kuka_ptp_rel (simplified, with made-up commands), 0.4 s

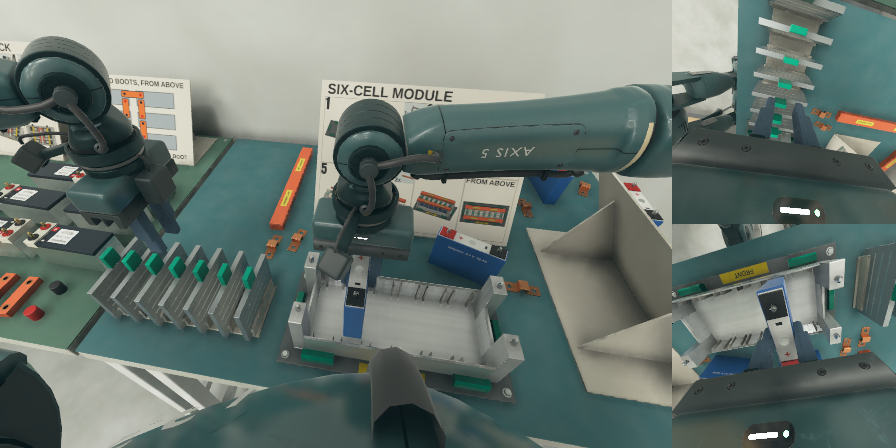R joints 98 12 -96 108 -84 84 94, 352 22 142, 0 -1 -100, -1 100 -1, 27. L joints 126 73 -119 127 -79 88 -39, 347 300 180, 0 0 -100, 100 1 0, 26. Torso joints 403. Base. Head 10 46. Camera 109 13 493, 69 12 -72, 17 -99 0

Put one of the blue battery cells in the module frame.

R: PTP_REL {A1 -2.91, A2 -0.31, A3 -2.86, A4 -0.19, A5 -3.73, A6 -2.51, A7 0.29}
R: GRIP(0.0)
L: PTP_REL {A1 -0.02, A2 -0.06, A3 0.00, A4 -0.03, A5 0.01, A6 -0.01, A7 0.01}
